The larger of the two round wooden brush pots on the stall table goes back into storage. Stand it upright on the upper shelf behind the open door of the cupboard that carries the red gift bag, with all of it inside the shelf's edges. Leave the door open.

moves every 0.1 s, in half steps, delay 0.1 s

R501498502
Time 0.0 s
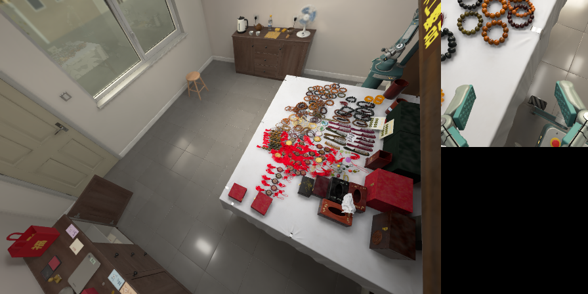C556 R862797661425566500505505600070

R507500490500498500500
R520502474502494501500
R534504453503490503500
R549506438503488503500
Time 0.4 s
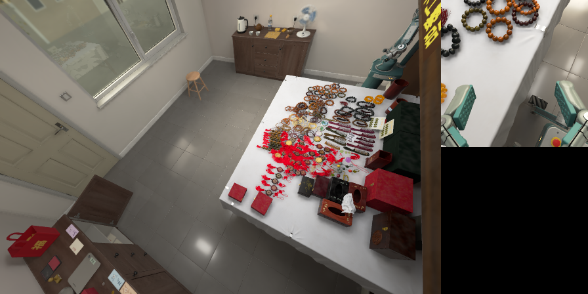C556 R866797655424565498500504600070

R561506429504486505500
R568508426504482507500
R575506429502482508500
R579504434503482510500
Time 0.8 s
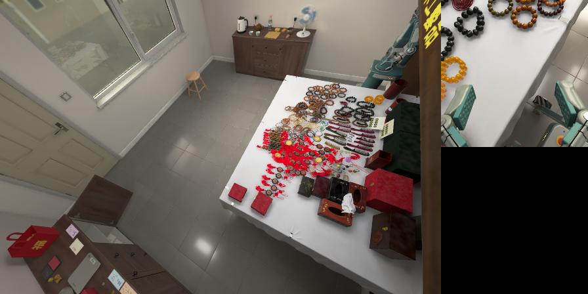C556 R881799640422562491489500599070

R582502439501480510500
R586502444499480511500
R582500454497482511500
R576498462497484511500
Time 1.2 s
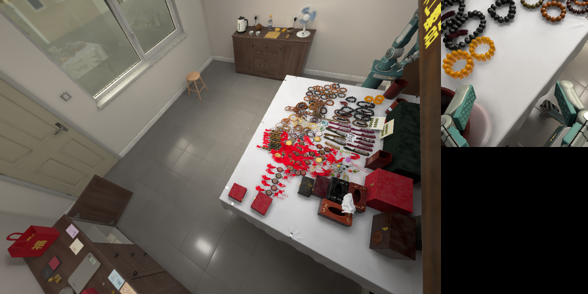C556 R899800628419555480475499597070

R568498470496484509500
R562498476496486507500
R551496481495488505500
R540496487495490505500
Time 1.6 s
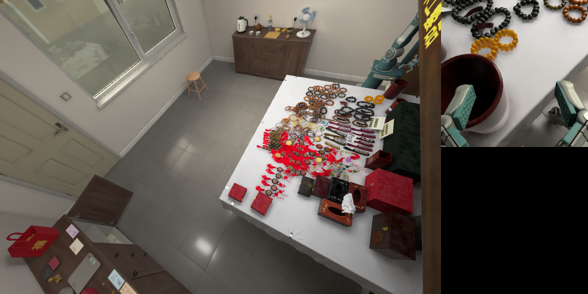C556 R913800622418549470465499594070

R525498493497494503500
R510498499
hold
hold
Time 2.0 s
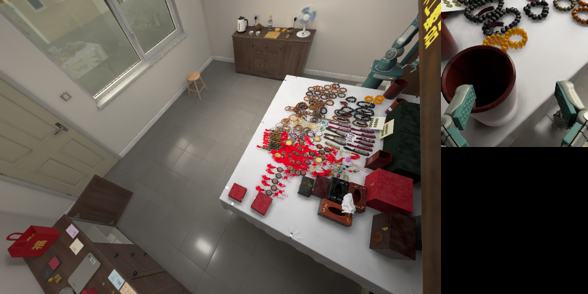C556 R917800621418547467463500593070

hold
hold
R499496502
hold
R497496503
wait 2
R498500501
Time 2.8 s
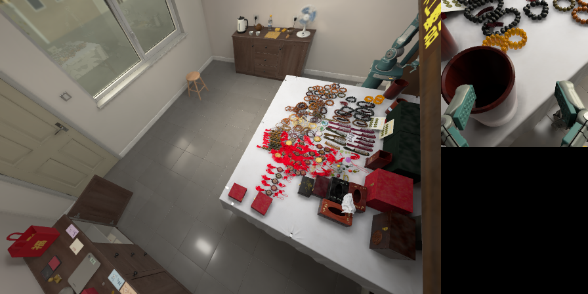C556 R917800621418547467463500593070

R488512495
R476528488
R464542483
R460548482
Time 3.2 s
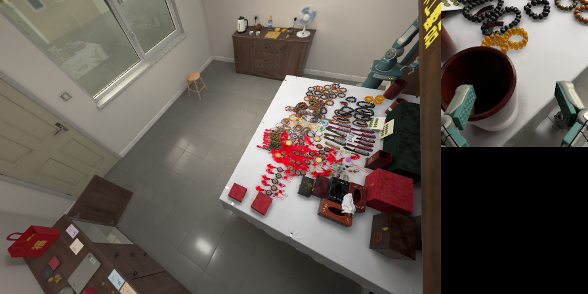C556 R912806618418547468463500593070

R464548483
R469546486
R476538490
R482532495
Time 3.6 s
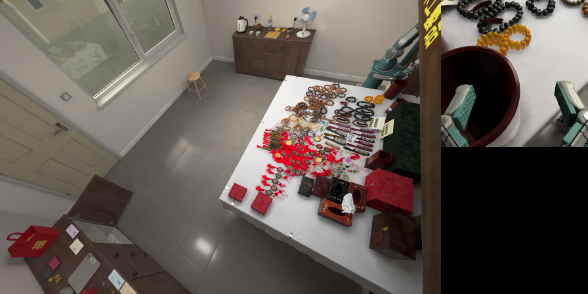C556 R905816615418547468463500593070

R487524498
R489518499
R494508500
hold
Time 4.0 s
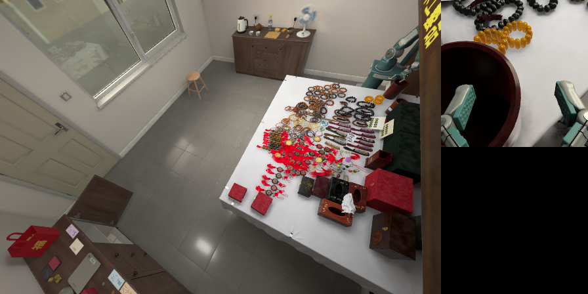C556 R903821614418547467463500593070

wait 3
R499500502
R497502505500500500460
R497500505500500500460
R499498502500498500460
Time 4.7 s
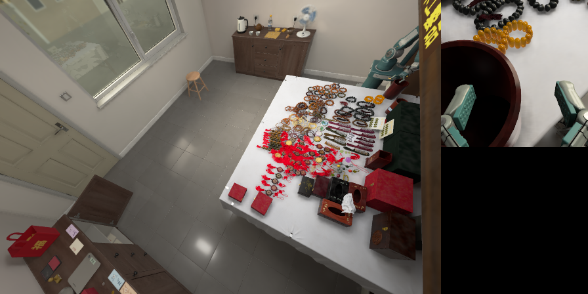C556 R903822614418547468463500593065

R499498502500498500460
R499498502500500500460
R499496502500500500477
hold
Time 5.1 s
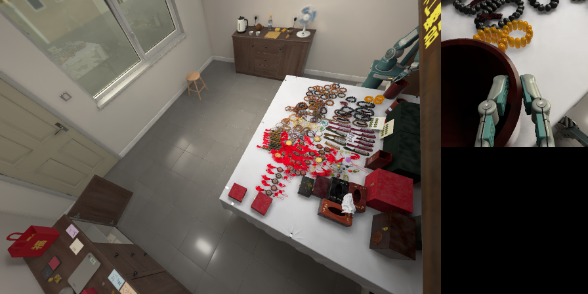C556 R903822614418547467462500593010

R499498502
R499494502
R499480502
R497460503
